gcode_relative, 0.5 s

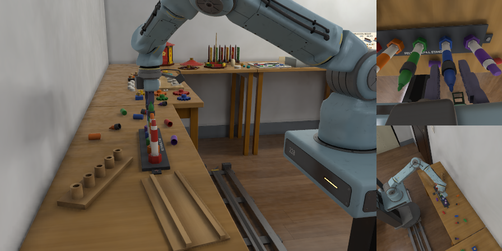R 548 -258 116, 0 0 -100, 17 -98 0, 30. Base. Camera 589 703 361, -15 -94 -30, -99 16 0

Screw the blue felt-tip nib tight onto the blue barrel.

G91 G1 X-9.7 Y-8.0 Z0.1 A-0.1 B-0.1 C52.0 S29.8
